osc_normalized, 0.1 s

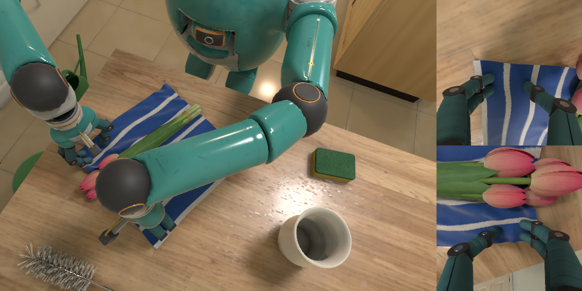R 563 -88 18, 0 1 -100, 94 -33 0, 34, tips 0 -26 145, 12 25 147, -12 25 147. L 638 99 17, -1 0 -100, -33 -95 0, 49, tips 0 33 145, 12 -33 147, -12 -33 147. Base. Camera 688 223 614, -39 -9 -92, -40 91 8

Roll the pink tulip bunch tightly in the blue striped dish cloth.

[0.001, -0.004, 0.045, 0.000, 0.000, 0.000, 0.41, 0.000, 0.000, 0.000, 0.000, 0.000, 0.000, 0.000, 0.000, 0.000, -0.001, -0.001, 0.072, -0.002, -0.003, 0.018, 0.18, 0.000, 0.000, 0.000, 0.000, 0.000, 0.000, 0.000, 0.008, -0.004, 0.000, 0.000, 0.000]
